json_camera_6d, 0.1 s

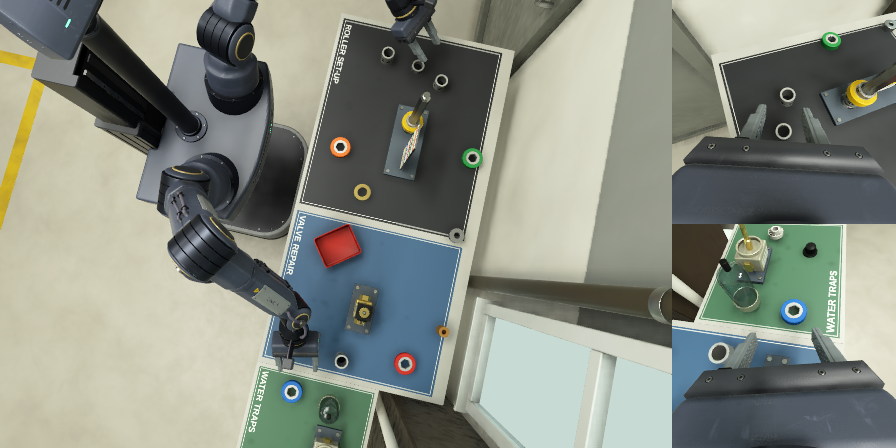R -98 367 1139, 0 77 64, -100 0 0, 78. L 249 -469 1184, 57 49 67, -60 80 -7, 51. Base. Camera 1252, 0 -9 -100
{"right": {"position": [-0.098, 0.367, 1.139], "rotation": [-0.001, 0.635, -0.772, -1.000, 0.001, 0.002], "gripper": 0.078}, "left": {"position": [0.249, -0.469, 1.184], "rotation": [0.564, 0.360, -0.743, -0.602, 0.795, -0.071], "gripper": 0.051}, "base": [0.000, 0.000, 0.000]}

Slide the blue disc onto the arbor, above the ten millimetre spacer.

{"right": {"position": [-0.114, 0.411, 1.152], "rotation": [-0.062, 0.633, -0.772, -0.996, -0.086, 0.009], "gripper": 0.078}, "left": {"position": [0.249, -0.469, 1.184], "rotation": [0.564, 0.360, -0.743, -0.602, 0.795, -0.072], "gripper": 0.051}, "base": [0.000, 0.000, 0.000]}
